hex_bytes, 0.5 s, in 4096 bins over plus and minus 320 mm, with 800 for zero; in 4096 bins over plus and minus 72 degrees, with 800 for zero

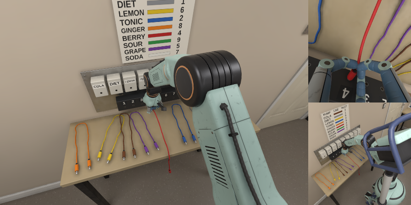R -16 604 570, -6 98 20, -98 -2 -19, 0, tips 0 -12 133, 0 0 132, -4 6 132. Base. Camera 1515, 0 69 72, 100 0 0

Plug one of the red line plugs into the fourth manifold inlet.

7F18017F97FE7C6802DC1800800800800800800800800800800800800
